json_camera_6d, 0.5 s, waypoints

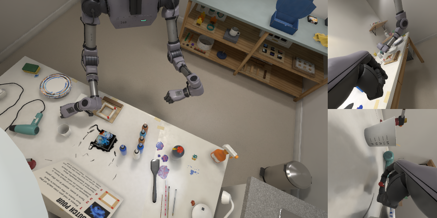R -654 19 1177, -66 -9 74, -67 52 -53, 1, tips 16 34 108, 22 56 109, 5 44 67, -12 41 60, -27 38 54. L 18 -63 1202, -54 45 71, 82 10 56, 0, tips 21 -44 80, 20 -47 124, 5 -44 74, -11 -40 66, -27 -38 60. Base. Camera 1914, 14 -45 -88
{"right": {"position": [-0.654, 0.019, 1.177], "rotation": [0.340, 0.850, 0.402, -0.667, 0.519, -0.535], "gripper": 0.001, "thumb": [0.016, 0.034, 0.108], "index": [0.022, 0.056, 0.109], "middle": [0.005, 0.044, 0.067], "ring": [-0.012, 0.041, 0.060], "little": [-0.027, 0.038, 0.054]}, "left": {"position": [0.018, -0.063, 1.202], "rotation": [-0.184, -0.885, 0.428, 0.821, 0.101, 0.562], "gripper": 0.000, "thumb": [0.021, -0.044, 0.080], "index": [0.020, -0.047, 0.124], "middle": [0.005, -0.044, 0.074], "ring": [-0.011, -0.040, 0.066], "little": [-0.027, -0.038, 0.060]}, "base": [0.000, 0.000, 0.000]}

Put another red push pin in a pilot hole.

{"right": {"position": [-0.649, 0.015, 1.171], "rotation": [0.351, 0.845, 0.403, -0.663, 0.528, -0.531], "gripper": 0.000, "thumb": [0.017, 0.037, 0.107], "index": [0.022, 0.053, 0.108], "middle": [0.005, 0.044, 0.067], "ring": [-0.011, 0.041, 0.060], "little": [-0.027, 0.038, 0.055]}, "left": {"position": [0.019, -0.063, 1.202], "rotation": [-0.184, -0.885, 0.428, 0.821, 0.101, 0.562], "gripper": 0.000, "thumb": [0.021, -0.044, 0.080], "index": [0.020, -0.046, 0.125], "middle": [0.005, -0.044, 0.074], "ring": [-0.011, -0.040, 0.066], "little": [-0.027, -0.038, 0.060]}, "base": [0.000, 0.000, 0.000]}
